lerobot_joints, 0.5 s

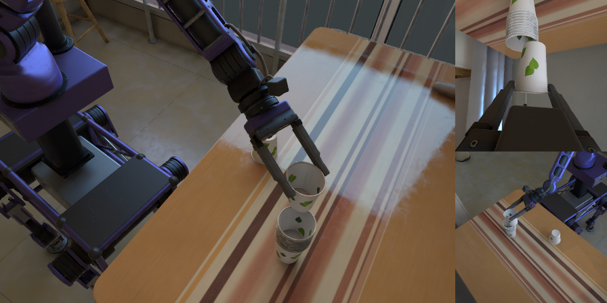R joints -28 38 -11 99 -109 30 -37, 709 120 236, 85 -25 -46, 33 94 9, 63. Torso joints 87. Camera 820 -235 732, -40 50 -77, 78 62 0
{"j1.pos": -28.5, "j2.pos": 38.4, "j3.pos": -10.5, "j4.pos": 98.9, "j5.pos": -108.7, "j6.pos": 30.1, "j7.pos": -37.4, "grip.pos": 79, "t1.pos": 87.1}

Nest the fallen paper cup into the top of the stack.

{"j1.pos": -27.1, "j2.pos": 40.5, "j3.pos": -12.0, "j4.pos": 97.8, "j5.pos": -115.7, "j6.pos": 31.0, "j7.pos": -36.3, "grip.pos": 76, "t1.pos": 87.2}
